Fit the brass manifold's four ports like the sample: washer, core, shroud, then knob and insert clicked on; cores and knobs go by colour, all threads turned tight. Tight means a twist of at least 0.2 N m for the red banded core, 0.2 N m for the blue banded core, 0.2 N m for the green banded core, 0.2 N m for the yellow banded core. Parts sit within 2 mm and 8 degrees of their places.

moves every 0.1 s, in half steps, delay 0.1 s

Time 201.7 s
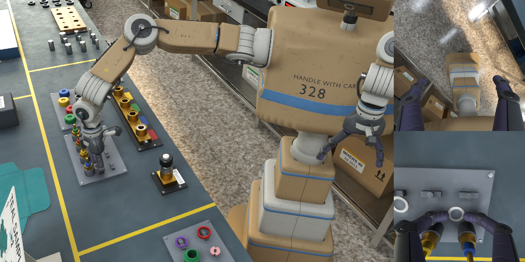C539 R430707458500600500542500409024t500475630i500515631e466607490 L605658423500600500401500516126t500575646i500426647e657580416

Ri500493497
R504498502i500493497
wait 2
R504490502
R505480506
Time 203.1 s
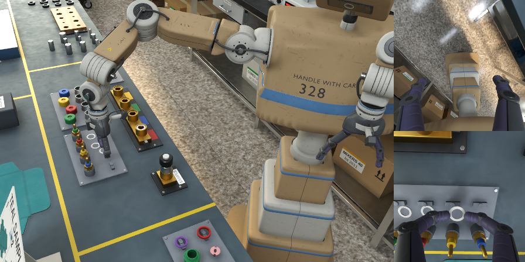C539 R434699469500600499542499409024t500476631i500516631e466603505 L605658422500600500401500515126t500575646i500426647e657580416

R531468596
R538466611
R538470611
R538472611
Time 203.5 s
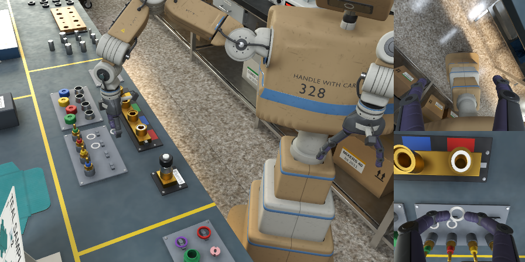C539 R441693489499600499542499409024t500476631i500516631e473588517 L605658423500600500401500515126t500575646i500426647e657580416

R536476605
R531482592
R525488574
R518496554
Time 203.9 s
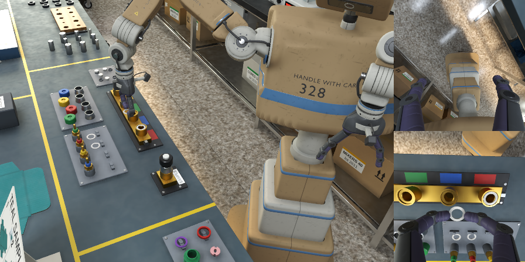C539 R448689511499600499542499409024t500476631i500516631e485578531 L605658423500600500401500516126t500575646i500426647e657580416

R513502535502500499500
R506506518
R503508508
R503504500
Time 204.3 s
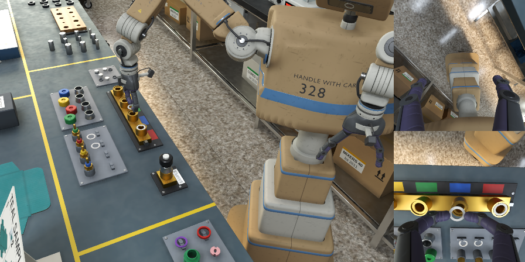C539 R450690516500600499542499409024t500476631i500516631e486578533 L605658423500600500401500516126t500575646i500426647e657580416

R503500500
hold
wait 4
R500498500
hold
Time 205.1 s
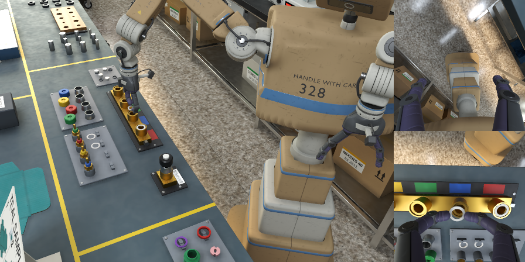C539 R450691516500600500542500409024t500476631i500516631e485578533 L605658423500600500401500516126t500575646i500426647e657580416

hold
hold
R505506496
R505514494
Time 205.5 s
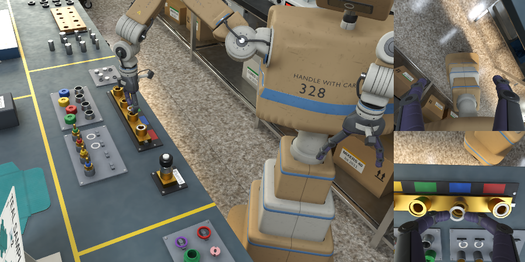C539 R449691516500600500542500409024t500476631i500516631e485579533 L605658423500600500401500516126t500575646i500426647e657580416

R504516495
R504512499
R503506500
hold
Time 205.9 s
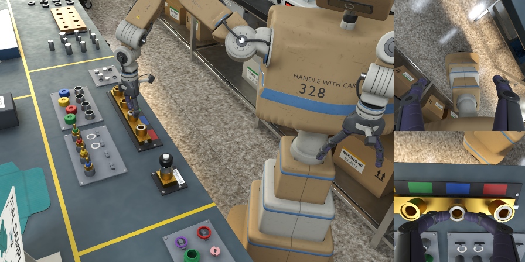C539 R450695514500600500542500409024t500476631i500516631e483581532 L605658423500600500401500516126t500575646i500426647e657580416

hold
R502498503
R502498503502500499500
R504498502
hold
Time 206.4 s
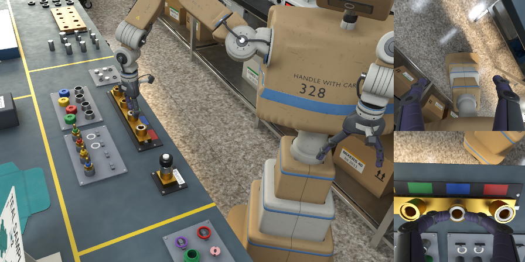C539 R450695515501600500542500409024t500476631i500516631e483581532 L605658423500600500401500515126t500575646i500426647e657580416

hold
Rt500504498i500495498
Rt500501499i500498499
Rt500499500i500501500
Rt500496500i500503500
Rt500494500i500506500
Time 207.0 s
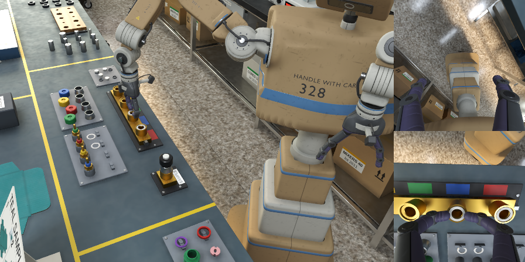C539 R450695515501600500542500409024t500476630i500516631e483581532 L605658423500600500401500516126t500575646i500426647e657580416

Rt500489501i500515500
Ri500515499
Rt500495500
Rt500504499i500503500
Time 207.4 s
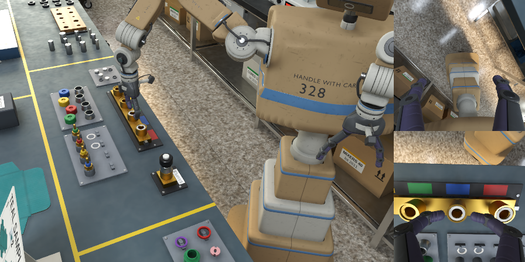C539 R450695515501600500542500409047t500465631i500529631e483581532 L605658423500600500401500516126t500575646i500426647e657580416

Ri500498500
R502494503t500505500
R502484503t500502500
R500476497
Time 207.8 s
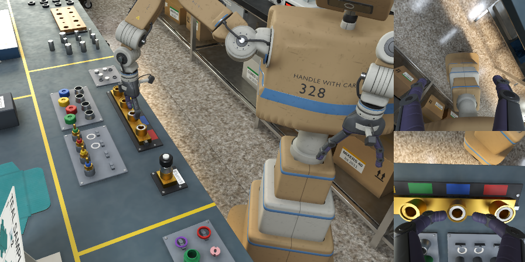C539 R450694515501600500542500409042t500470630i500529630e483580532 L605658423500600500401500516126t500575646i500426647e657580416

R487476482500502500500
R472482466500506500500
R452492446500508500500
R439502428500510500500
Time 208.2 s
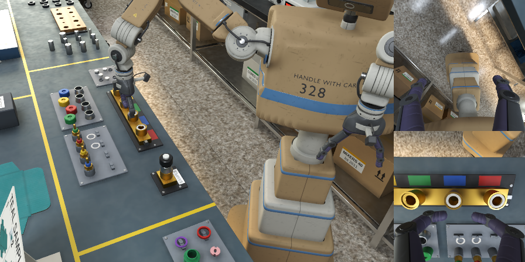C539 R445691509501600500540500408042t500471630i500529630e482580529 L605658423500600500401500515126t500575646i500426647e657580416

R428510416500510500500
R426516413500510503500
R437520422500512503500
R451520437500512503500
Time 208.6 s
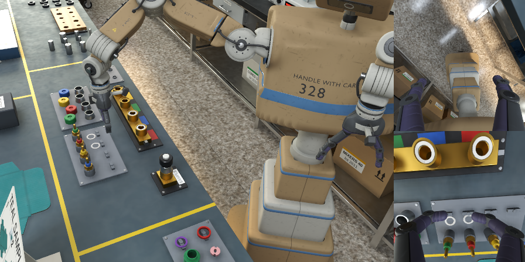C539 R428695489501600501531500405042t500471630i500529630e470594513 L605658422500600500401500516126t500575646i500426647e657580416

R467520459500508503500
R482520479498506501500
R491514492
R500510500
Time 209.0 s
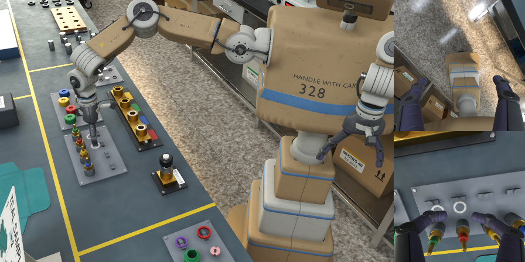C539 R422699483501600500526500403042t500471630i500529630e466603506 L605658423500600500401500516126t500575646i500426647e657580416

R504504502
hold
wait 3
R505496504
R506496505
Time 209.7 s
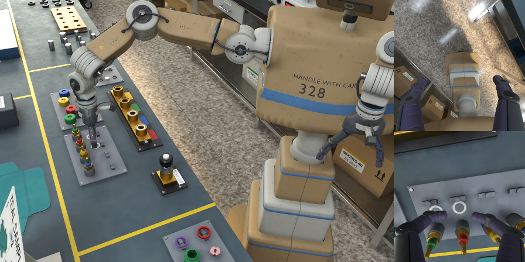C539 R422700482501600500526500404042t500471630i500529630e466604506 L605658423500600500401500515126t500575646i500426647e657580416

hold
hold
hold
R504508502
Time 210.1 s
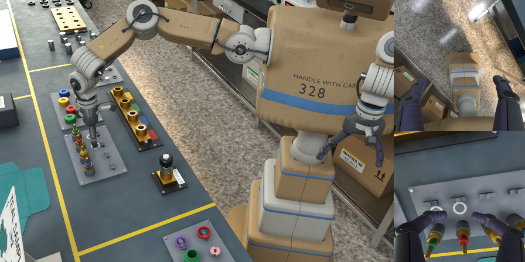C539 R422700483501600500526500404042t500471630i500529630e466603506 L605658423500600500401500516126t500575646i500426647e657580416

R506520501
R504524502
R505520504
R505514504
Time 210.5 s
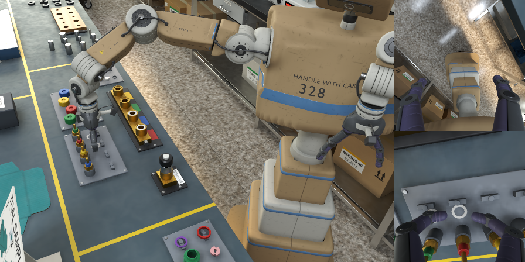C539 R422705483501600500526500404042t500471630i500529630e466606505 L605658423500600500401500516126t500575646i500426647e657580416

R505508504
hold
hold
Rt500505500i500495500
hold
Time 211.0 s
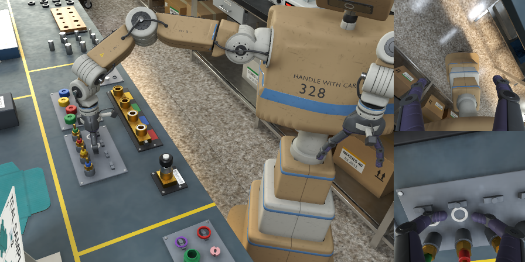C539 R422707483501600500526500404041t500471630i500529630e465608505 L605658423500600500401500516126t500575646i500426647e657580416

R504498502t500505500
Rt500503500i500496500
Ri500496500
Rt500497500i500496500
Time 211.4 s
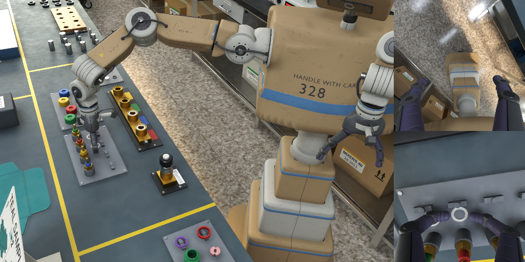C539 R422707483500600500526500404030t500476630i500523630e465608505 L605658423500600500401500516126t500575646i500426647e657580416

R505498504i500496501
Ri500496501
Ri500496501
Ri500496501
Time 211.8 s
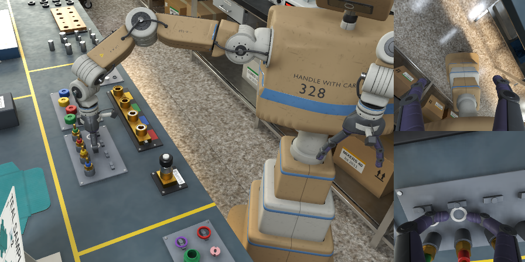C539 R422707482501600500526500404029t500474629i500519630e465608505 L605658423500600500401500515126t500575646i500426647e657580416

Ri500495500
Ri500495500
Ri500495500
Rt500503500i500499500
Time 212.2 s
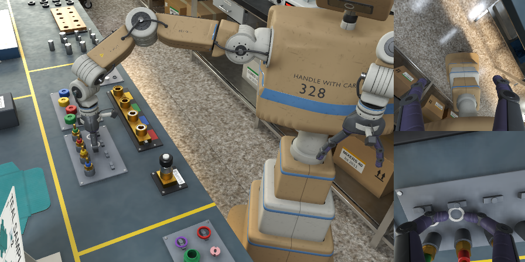C539 R422707482501600500526500404025t500473629i500514630e465608505 L605658423500600500401500515126t500575646i500426647e657580416

R504498505501500502500t500506500i500497499
Rt500507499i500496498
Ri500494498
hold
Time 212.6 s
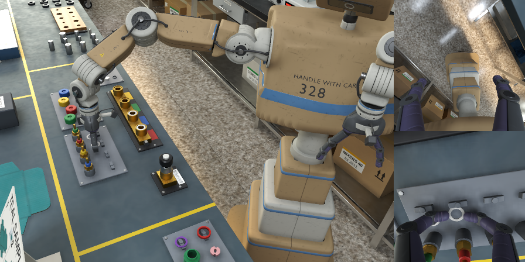C539 R422707483500600501526501404024t500475630i500515631e465608505 L605658423500600500401500516126t500575646i500426647e657580416

Ri500493497
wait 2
R504492502
R505482504497500500500
R508470514
R512460526
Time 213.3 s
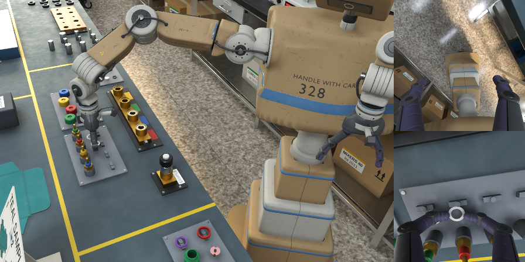C539 R422704484500600500526500404024t500475631i500515631e466605507 L605658423500600500401500516126t500575646i500426647e657580416

R519456546
R524458567
R529462586
R533462598
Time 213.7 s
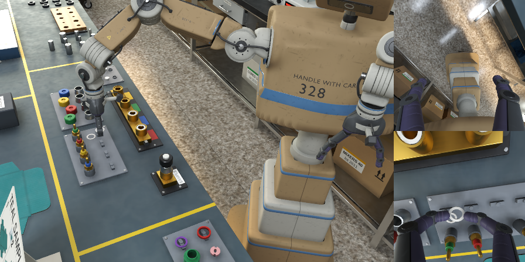C539 R427696497500600499526499404023t500475631i500515631e471592516 L605658423500600500401500515126t500575646i500426647e657580416

R534466599
R534472599
R534476599
R534480597
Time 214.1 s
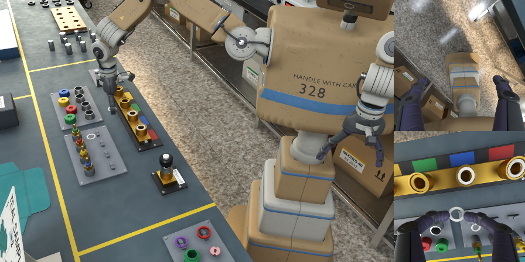C539 R433690516500600499526499404023t500475631i500515631e477584525 L605658423500600500401500516126t500575646i500426647e657580416

R530486587
R524492569
R516498548
R511504532
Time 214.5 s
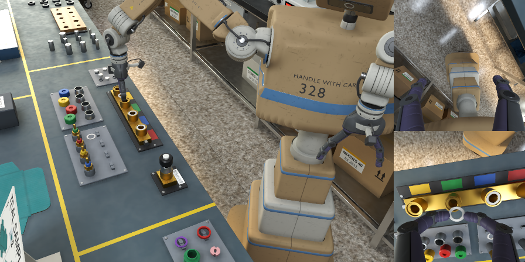C539 R439689534500600499526499404023t500475631i500515631e485580534 L605658423500600500401500516126t500575646i500426647e657580416

R507508517
R504508505
R501504502
R501500502
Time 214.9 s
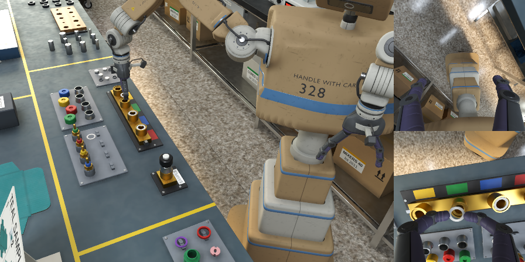C539 R440691536500600499526499404023t500475631i500515631e484582535 L605658423500600500401500516126t500575646i500426647e657580416

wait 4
R501498502
R500498500
hold
hold
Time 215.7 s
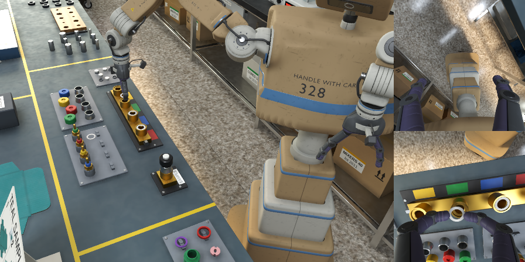C539 R440691536500600499526499404023t500475631i500515631e484582535 L605658423500600500401500515126t500575646i500426647e657580416

hold
R505506496
R507514492501500502500
R504514495
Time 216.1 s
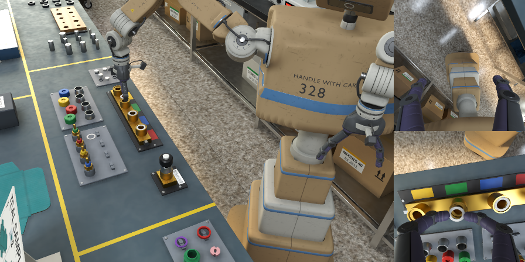C539 R440693535500600500526500404023t500475631i500515631e484583535 L605658423500600500401500516126t500575646i500426647e657580416

R503512498
R503506500
R502502503
hold
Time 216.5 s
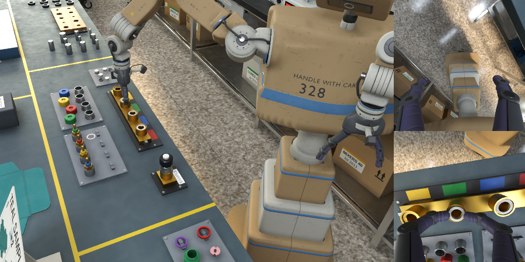C539 R440695534500600500526500404024t500475630i500515631e483584535 L605658423500600500401500516126t500575646i500426647e657580416

hold
hold
R502498503500500497500
hold
hold
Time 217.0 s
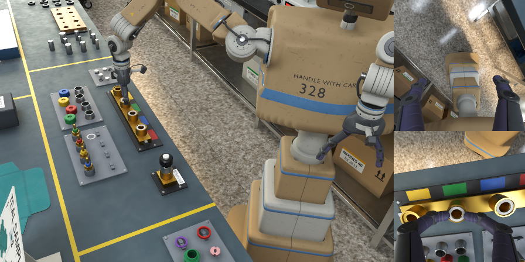C539 R440695535501600500526500404024t500475630i500515631e482584534 L605658423500600500401500515126t500575646i500426647e657580416

hold
Rt500503499i500497499
Rt500501500i500499500
Rt500498500i500502500
Rt500495500i500505500
Rt500490500i500515500
Rt500489501i500515500
